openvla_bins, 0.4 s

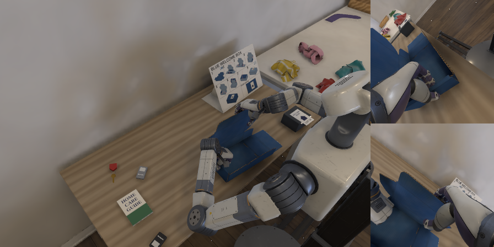R 271 -22 1260, -9 62 78, -63 -65 43, 55, tips 15 12 124, 21 82 126, 4 82 125, -12 82 122, -27 84 109. L 189 217 1352, -9 73 68, -85 31 -43, 5, tips 12 -20 127, 20 -38 112, 5 -40 110, -10 -38 106, -21 -42 98. Base. Camera 1169, 1 -70 -72

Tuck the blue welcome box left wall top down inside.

128 128 128 128 128 128 144 128 128 128 128 128 128 128 128 128 128 128 128 128 128 128 128 133 133 128 128 128 0 128 128 128 128 128 128 128 128 128 128 128 128 128 128 128 128 128 128
